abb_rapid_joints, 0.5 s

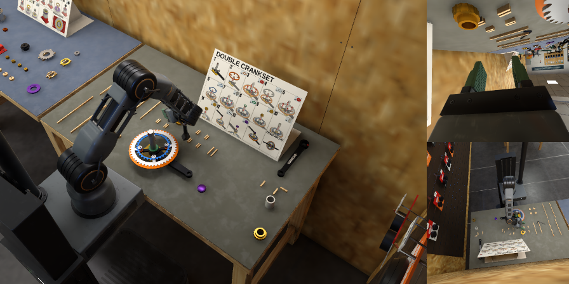R joints 12 42 110 77 54 35, 531 56 108, 28 75 -60, -94 34 -1, 50. Torso joints 584. Base. Camera -278 -723 1273, 51 36 -78, 58 -82 0
MoveAbsJ [11.5,41.6,109.8,77.4,54.4,35.0], vmax, fine, tool0;
g_MoveTo 50.4;
Set_torso [584.0];
Set_base [0.0,0.0,0.0];

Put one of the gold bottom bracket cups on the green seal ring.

MoveAbsJ [9.5,52.7,97.4,79.3,52.6,37.0], vmax, fine, tool0;
